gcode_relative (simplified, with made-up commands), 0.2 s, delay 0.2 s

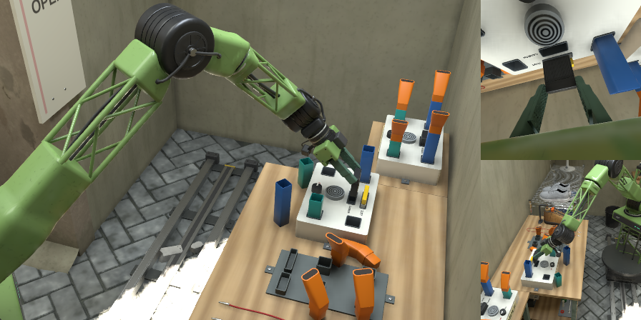R 1076 33 143, 49 -51 -71, 72 69 0, 51. Base. Camera 239 -874 1049, 38 72 -58, 89 -46 1

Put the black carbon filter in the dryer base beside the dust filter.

G91 G1 X0.3 Y-0.3 Z-0.7 A0.0 B0.0 C0.0 S39.8
